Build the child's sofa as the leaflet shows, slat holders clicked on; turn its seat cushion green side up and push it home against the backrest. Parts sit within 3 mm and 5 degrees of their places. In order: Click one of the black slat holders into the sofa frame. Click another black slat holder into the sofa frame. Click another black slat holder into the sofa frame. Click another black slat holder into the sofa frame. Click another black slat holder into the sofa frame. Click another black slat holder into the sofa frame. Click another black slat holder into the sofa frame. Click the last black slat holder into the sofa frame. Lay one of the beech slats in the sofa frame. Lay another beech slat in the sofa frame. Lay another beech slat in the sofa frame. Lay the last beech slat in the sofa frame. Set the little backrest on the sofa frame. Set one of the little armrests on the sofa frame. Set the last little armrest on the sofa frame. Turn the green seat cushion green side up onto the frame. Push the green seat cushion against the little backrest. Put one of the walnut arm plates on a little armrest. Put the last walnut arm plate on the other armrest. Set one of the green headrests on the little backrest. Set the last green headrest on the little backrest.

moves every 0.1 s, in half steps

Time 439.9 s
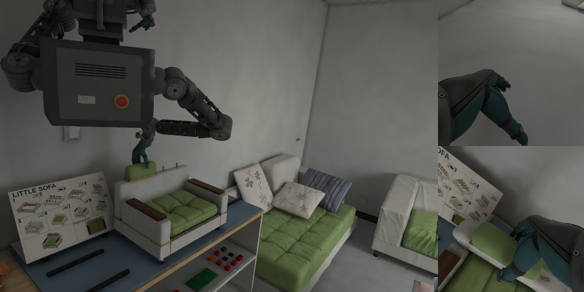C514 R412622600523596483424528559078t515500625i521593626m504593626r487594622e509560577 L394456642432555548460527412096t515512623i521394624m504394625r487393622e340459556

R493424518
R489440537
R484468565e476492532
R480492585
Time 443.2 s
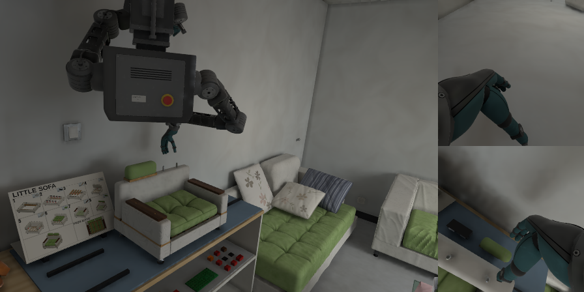C514 R437620661526594479426533558078t515500625i521593626m504593626r487594622e528562625 L425456680432555548460527412096t515512623i521394624m504394625r487393622e371459595

R492602528493502491500
R494608524493502491500
R495608522495502492500
R495610516
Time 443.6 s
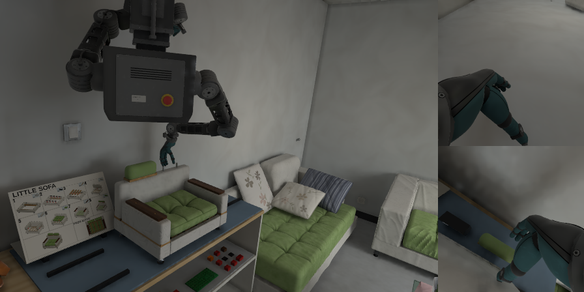C514 R436638665531592474429540557078t515500625i521593626m504593626r487594622e517569625 L425456680432555548460527412096t515512623i521394624m504394625r487393622e371459595

R495608512498500496500
R497600508
R497584508500500498500
R500562504
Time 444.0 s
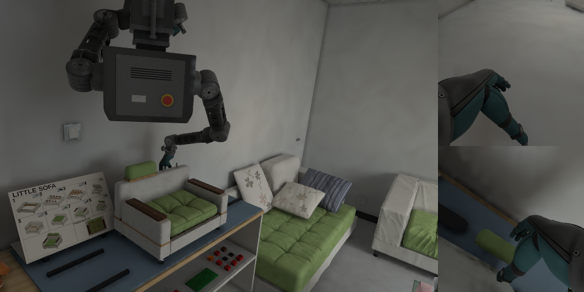C514 R436661668534590472430544557078t515500625i521593626m504593626r487594622e508574623 L425456680432555548460527412096t515512623i521394624m504394625r487393622e371459595

R500540502500500500500
hold
R500506500
hold
